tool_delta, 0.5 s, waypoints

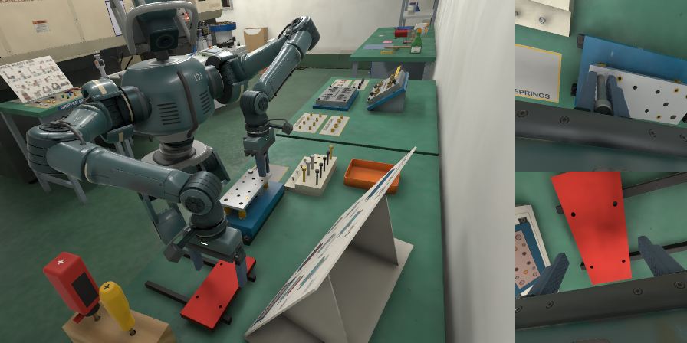R -124 500 422, 0 100 1, -90 0 44, 100. L -20 457 752, 5 100 -5, -44 -2 -90, 15. Base. Camera 565, -4 52 85, 100 9 0

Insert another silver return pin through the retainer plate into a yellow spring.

R499500500500500499500 L500500496501500490515 B500500500
